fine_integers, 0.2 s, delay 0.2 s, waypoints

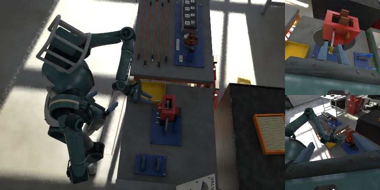R 250 -244 568, 56 76 -34, 82 -57 8, 110. L 481 -62 277, 84 -9 -53, -11 -99 0, 25. Base. Camera 346 -984 1742, 5 54 -84, 100 -2 5
25013,-24449,56838,-19545,-10972,-14349,11000,48129,-6193,27661,27016,-1469,14970,2548,0,0,0

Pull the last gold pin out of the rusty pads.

25015,-24457,56822,-19545,-10969,-14348,11000,49765,-7566,29304,26836,-1444,15240,2548,-55,27,-2
